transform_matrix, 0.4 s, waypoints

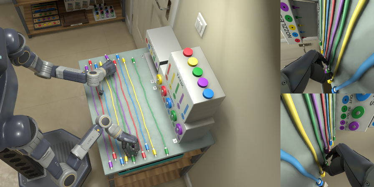R 492 -282 863, -5 -76 -64, 100 -6 0, 8, tips 15 31 124, 16 64 126, 6 44 74, -10 40 66, -22 40 59. L 501 277 864, -3 77 -64, -100 -4 0, 15, tips 15 -26 125, 15 -68 125, 6 -44 74, -10 -40 66, -21 -39 60. Base. Camera 331 -653 2194, 20 46 -87, 95 -30 6
right matrix: 0.041 0.998 -0.048 0.492 0.643 -0.064 -0.763 -0.282 -0.765 0.001 -0.644 0.863; gripper: 0.008; thumb: 0.015 0.031 0.124; index: 0.016 0.064 0.126; middle: 0.006 0.044 0.074; ring: -0.010 0.040 0.066; little: -0.022 0.040 0.059
left matrix: 0.024 -0.999 -0.030 0.501 -0.642 -0.038 0.765 0.277 -0.766 0.001 -0.643 0.864; gripper: 0.015; thumb: 0.015 -0.026 0.125; index: 0.015 -0.068 0.125; middle: 0.006 -0.044 0.074; ring: -0.010 -0.040 0.066; little: -0.021 -0.039 0.060
base: 0.000 0.000 0.000

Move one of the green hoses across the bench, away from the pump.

right matrix: 0.042 0.998 -0.048 0.500 0.643 -0.064 -0.763 -0.280 -0.765 0.001 -0.644 0.885; thumb: 0.016 0.030 0.124; index: 0.015 0.064 0.125; little: -0.021 0.039 0.060
left matrix: 0.018 -1.000 -0.024 0.508 -0.643 -0.030 0.765 0.275 -0.765 0.002 -0.644 0.887; gripper: 0.012; thumb: 0.016 -0.028 0.125; index: 0.015 -0.066 0.125; little: -0.022 -0.039 0.059
